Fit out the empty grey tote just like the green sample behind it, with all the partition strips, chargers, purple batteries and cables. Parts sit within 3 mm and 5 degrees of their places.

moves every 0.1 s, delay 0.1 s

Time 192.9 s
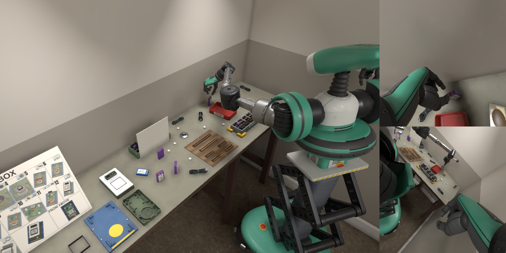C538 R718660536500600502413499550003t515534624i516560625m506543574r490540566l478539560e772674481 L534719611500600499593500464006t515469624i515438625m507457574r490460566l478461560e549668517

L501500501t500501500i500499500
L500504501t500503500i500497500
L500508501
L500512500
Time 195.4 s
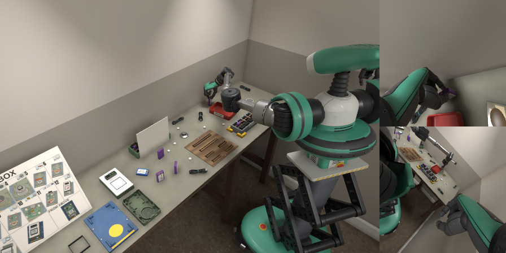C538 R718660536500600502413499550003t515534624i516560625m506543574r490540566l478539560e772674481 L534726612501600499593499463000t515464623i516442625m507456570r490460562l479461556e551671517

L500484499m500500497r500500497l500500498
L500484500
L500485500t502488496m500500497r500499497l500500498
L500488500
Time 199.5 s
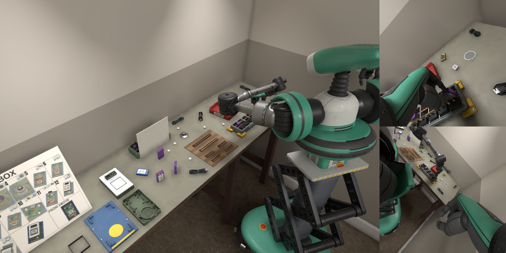C538 R718660536500600502413499550003t515534624i516560625m506543574r490540566l478539560e772674481 L600720575497600501573503432000t515464623i516442625m507455563r490458556l478459551e547674513

L500505500
L500505500
L500506500
L500506500
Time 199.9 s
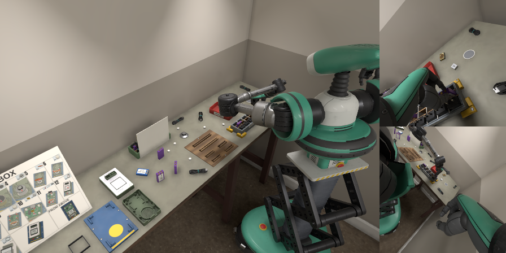C538 R718660536500600502413499550003t515534624i516560625m506543574r490540566l478539560e772674481 L600722575497600501573503431000t515464623i516442625m507455563r490458556l478459551e547675513

L500505499
L500504499
L500505500
L500506500
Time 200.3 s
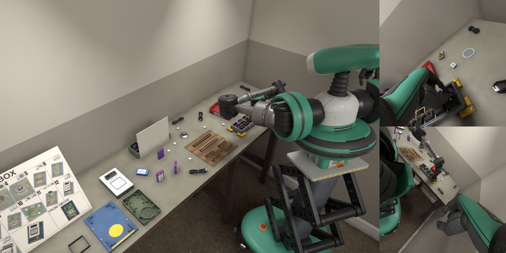C538 R718660536500600502413499550003t515534624i516560625m506543574r490540566l478539560e772674481 L600725575497600501573503431000t515464623i516442625m507455563r490458556l478459551e547676512

L500506500
L500505500
L500504500
L500499500i502513495r500499499l500499500
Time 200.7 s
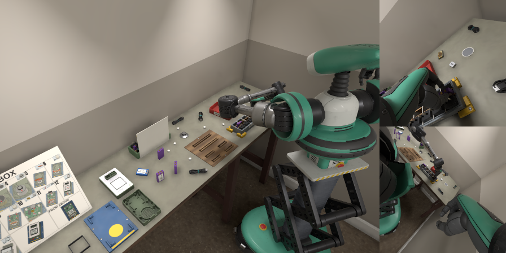C538 R718660536500600502413499550003t515534624i516560625m506543574r490540566l478539560e772674481 L601726575497600501573503431000t515464623i516442625m507455563r490458556l478459551e547677512

Lt503489497
hold
hold
L500500499
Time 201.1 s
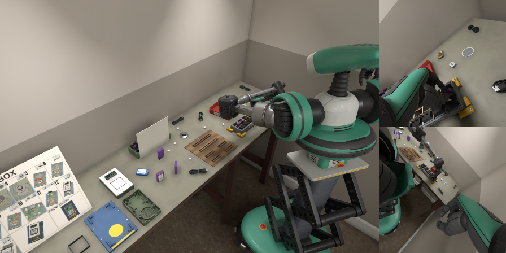C538 R718660536500600502413499550003t515534624i516560625m506543574r490540566l478539560e772674481 L600726575497600501573503431001t516464624i516443625m507455563r490457556l478458551e547677512

hold
Lt500493498i501507498
Lt500499500i500501500
Lt500501500i500499500
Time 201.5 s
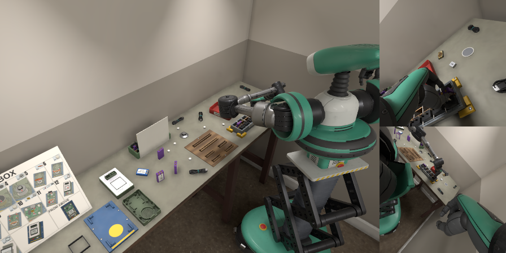C538 R718660536500600502413499550003t515534624i516560625m506543574r490540566l478539560e772674481 L601726575497600501573503431001t516464624i516442625m507455563r490457556l478458551e547677512

Lt500502500i500499500
Lt500503500i500499499
Lt500502500
Lt500502500
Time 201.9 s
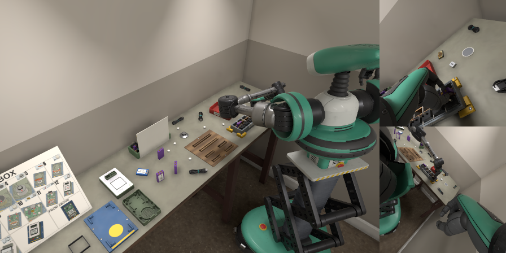C538 R718660536500600502413499550003t515534624i516560625m506543574r490540566l478539560e772674481 L600726575497600501573503431003t516466624i516440625m507455563r490457556l478458551e547677512

hold
L499495499
L498484499t500502500
L490477494t500501500i500499500m500500502r500501502l500501501
L476481484t499500500m500501505r500501504l501502503
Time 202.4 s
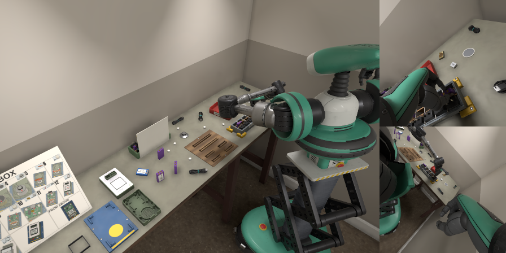C538 R718660536500600502413499550003t515534624i516560625m506543574r490540566l478539560e772674481 L600723575497600501573503432005t516468624i516440625m507455563r490457556l478458551e547676512

L462488476t499500501i500498501m500503506r500502507l501502506
L453494471m499501507l501501503e464488455
L449497468r500500503l500500502e465486447
L448498467499499500500m500499504r500500502l500500502e469486441
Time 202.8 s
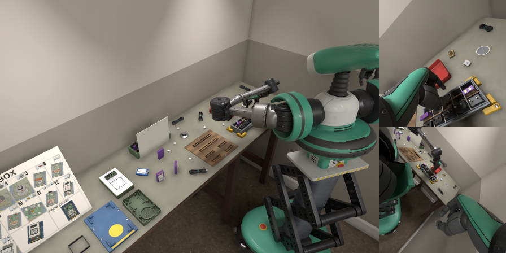C538 R718660536500600502413499550003t515534624i516560625m506543574r490540566l478539560e772674481 L585718566497600501573503431006t515468624i516438626m507458569r490459562l478460556e535672499

L448498467r500501503e475484437
L449497468499499499500m500500502
L449498467m500500502r500500502l501500502
L448498467500499500500
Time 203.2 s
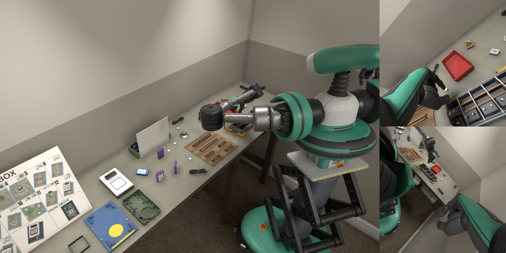C538 R718660536500600502413499550003t515534624i516560625m506543574r490540566l478539560e772674481 L560717550498600501574502432006t515468625i516438626m506457573r490460565l478460558e522663464

L448498467500498500500
L448498467l500501501
L448498468
L448498468499499500500
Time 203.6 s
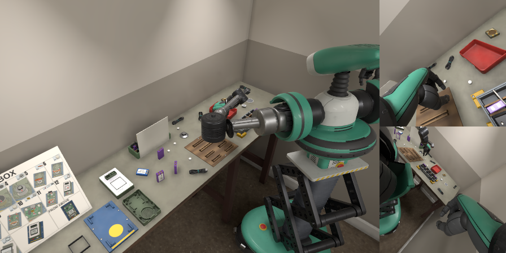C538 R718660536500600502413499550003t515534624i516560625m506543574r490540566l478539560e772674481 L540716538499600501575501434006t515468625i516438626m507457574r490460566l479460559e524656443

L448498467e521484455
L448498467500498500500e521488462
L448498467e520489469
L448498467500499499500e518489476
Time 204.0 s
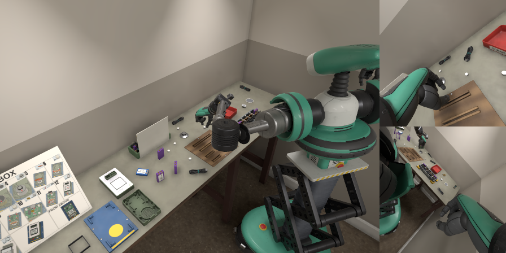C538 R718660536500600502413499550003t515534624i516560625m506543574r490540566l478539560e772674481 L518715524499600500576500435006t515468625i516438626m507457574r490460566l478461560e532648424

L448499467e515491482
L448498468500499500500e512493487
L449498468e508495492
L450499468500499500500e505498495
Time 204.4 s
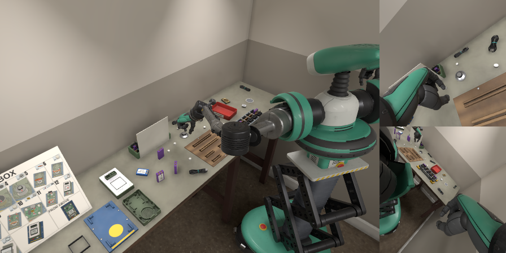C538 R718660536500600502413499550003t515534624i516560625m506543574r490540566l478539560e772674481 L495715510500600500576500436006t515468625i516438626m507457574r490460566l478461560e539644415

L451498469500499500500e502500498
L455498471e499501501
L462499476e497504502
L468503480499499501500e496506503
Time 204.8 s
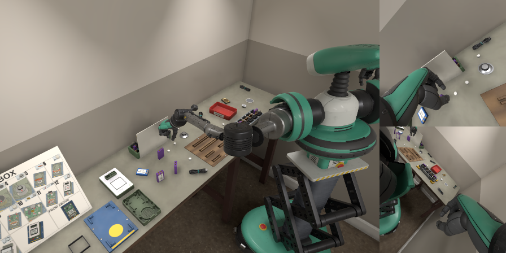C538 R718660536500600502413499550003t515534624i516560625m506543574r490540566l478539560e772674481 L474714497501600500577499436006t515468625i516438626m507457574r490460566l478461560e540644414

L477508485
L488512492
L496512497500500500500
hold
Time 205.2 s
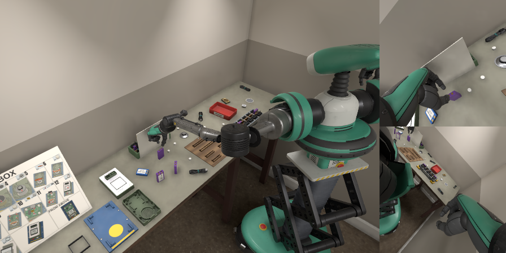C538 R718660536500600502413499550003t515534624i516560625m506543574r490540566l478539560e772674481 L464717490501600499578499437006t515468625i516438626m507457574r490460566l478461560e538646416

L500501500
hold
L500500500
L500502500t499504500i499497500
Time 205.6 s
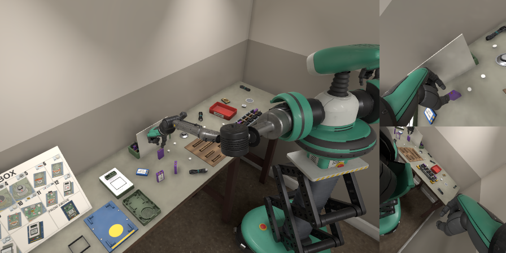C538 R718660536500600502413499550003t515534624i516560625m506543574r490540566l478539560e772674481 L464719490501600499578499437006t515468625i516438626m507457574r490460566l478461560e538646416

L500505500
L500509500t500503500
L501512500
L501513500
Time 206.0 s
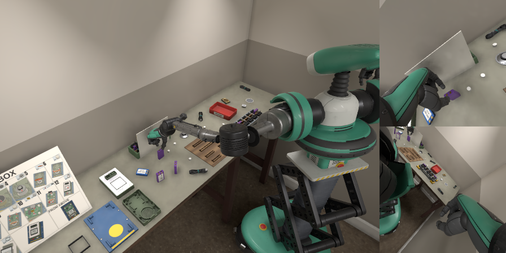C538 R718660536500600502413499550003t515534624i516560625m506543574r490540566l478539560e772674481 L464722490501600499578499437011t515472625i515435626m507457574r490460566l478461560e538646417

L500511500
L500509500
L500507500
L500505500500501500500
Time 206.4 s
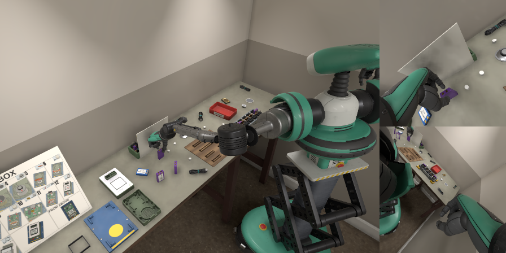C538 R718660536500600502413499550003t515534624i516560625m506543574r490540566l478539560e772674481 L464727490501600499578499437011t515472625i515435626m507457574r490460566l478461560e536647418

hold
hold
hold
Lt500493500i501506500
hold
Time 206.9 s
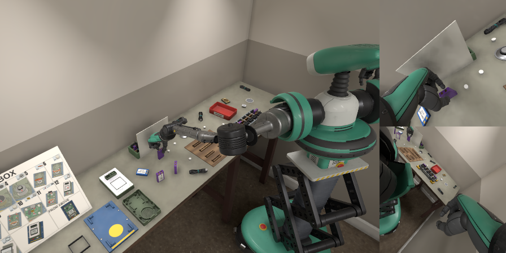C538 R718660536500600502413499550003t515534624i516560625m506543574r490540566l478539560e772674481 L464727490501600499577499436011t515472625i515435626m507457574r490460566l478461560e536647418

Lt500493500i501506500
Lt500494500i501506500
Lt500496500i500501500
Lt500494498i500506498m500500499l501500499
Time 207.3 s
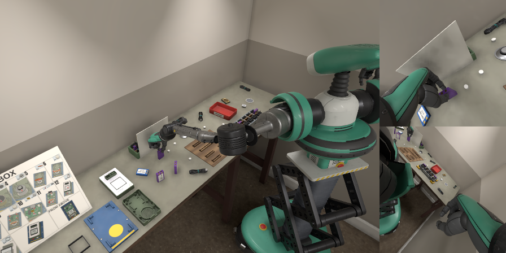C538 R718660536500600502413499550003t515534624i516560625m506543574r490540566l478539560e772674481 L464727490501600499577499436001t515465625i516441626m507457574r490460566l478461560e536647418

Lt501489496i502511496m500500497r500500497l501500497
Lt501486494i502516494
L500498500m500500497r500500497
L500493500t501485495i502516494m500500497r500500497l501499497
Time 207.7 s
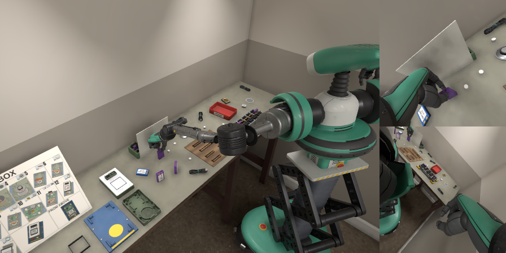C538 R718660536500600502413499550003t515534624i516560625m506543574r490540566l478539560e772674481 L464728490501600499577499436000t515463624i516442626m507456572r490460563l479461557e536647418

L500487500t502485495m500500497
L500484500m500500497r500500497
L500484499m500500497r500499497l500500498
L500485499
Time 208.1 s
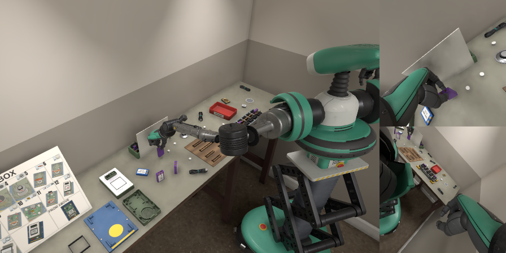C538 R718660536500600502413499550003t515534624i516560625m506543574r490540566l478539560e772674481 L464722490501600499577499436000t515464624i516442626m507456568r490460560l479460554e537646417

L500487500m500500497r500499497l500500498
L500490501
L500494500m500500497r500499498l500499498
L500497500
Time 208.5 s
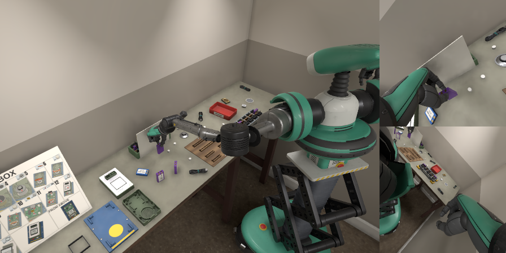C538 R718660536500600502413499550003t515534624i516560625m506543574r490540566l478539560e772674481 L464717490501600499577499436000t515464624i516442626m507456565r490459557l479460552e538645416

hold
Lm500499499r499499499l500499499
hold
L503496501500501500500
L509489505500504500500
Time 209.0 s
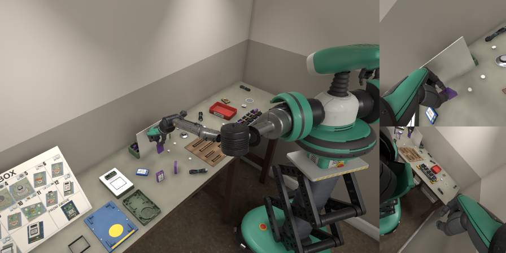C538 R718660536500600502413499550003t515534624i516560625m506543574r490540566l478539560e772674481 L464717490501600499577499436000t515464624i516442626m507455563r490458556l478458551e538645416

L519486510500509500500
L532491517500517500500
L542495523501525501500e506507492
L548497528501533500500e503512494
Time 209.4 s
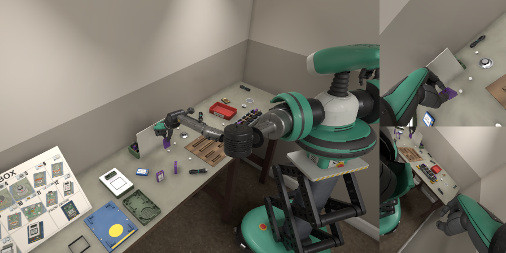C538 R718660536500600502413499550003t515534624i516560625m506543574r490540566l478539560e772674481 L477713497500600499559500419000t515464624i516442626m507455563r490458556l478458550e541645412

L550498529500538500500e499515498
L548498527500540500500
L546498526501541499500
L544498525501541499500
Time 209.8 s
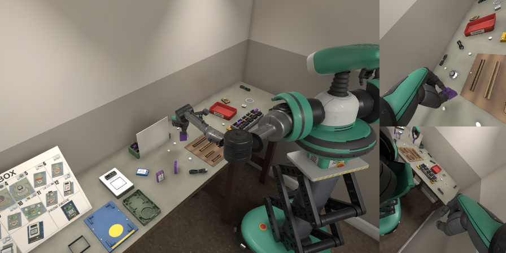C538 R718660536500600502413499550003t515534624i516560625m506543574r490540566l478539560e772674481 L495712507499600500513500401000t515464624i516442626m507455563r490458556l478458550e540650412

L542498524501541499500
L541498523500541499500
L540498523500541499500
L540498523500541499500
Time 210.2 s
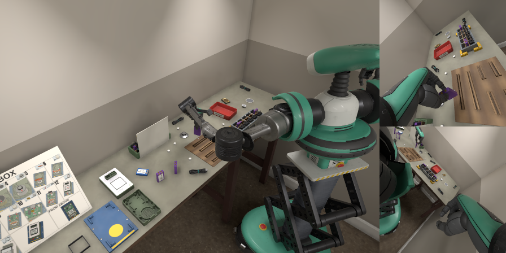C538 R718660536500600502413499550003t515534624i516560625m506543574r490540566l478539560e772674481 L513711517500600501454500411000t515464624i516442626m507455563r490458556l478458550e534654420

L540499523500541499500
L540499523500541499500
L540498523500541499500
L541498523500540499500
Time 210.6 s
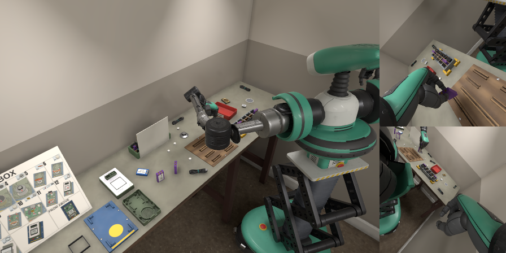C538 R718660536500600502413499550003t515534624i516560625m506543574r490540566l478539560e772674481 L531710527501600501411502454000t515464624i516442626m507455563r490458556l478458550e526656436

L542498524500540499500
L544498524500540499500
L546497526500540499500e499501563
L549498527500539499500e505499566
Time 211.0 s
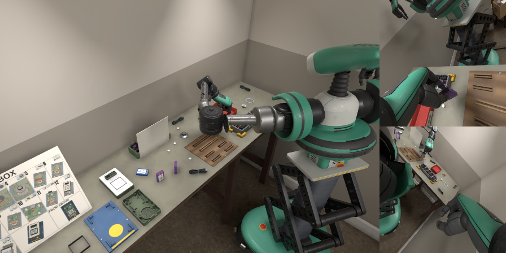C538 R718660536500600502413499550003t515534624i516560625m506543574r490540566l478539560e772674481 L549710537503600499401503513000t515464624i516442626m507455563r490458556l478458550e522657459

L549498527500535500500
L546499525500530500500
L539502522500523500500
L531508517500516500500
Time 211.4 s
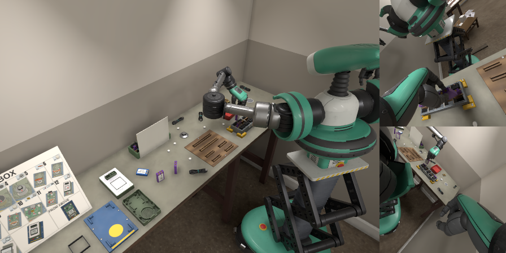C538 R718660536500600502413499550003t515534624i516560625m506543574r490540566l478539560e772674481 L570709548503600498419504559000t515464624i516442626m507455563r490458556l478458550e526658486

L521513511500510500500e512503525
L510516505e506502512
L502514501
hold
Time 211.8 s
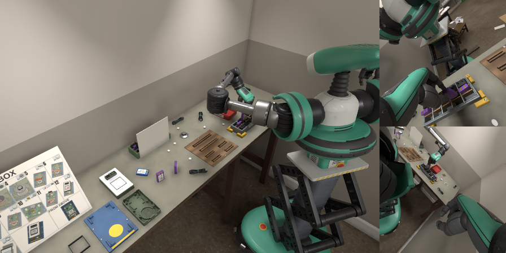C538 R718660536500600502413499550003t515534624i516560625m506543574r490540566l478539560e772674481 L577716552503600497427504569000t515464624i516442626m507455563r490458556l478458550e532660497

L500501499
hold
hold
L500500500500501500500
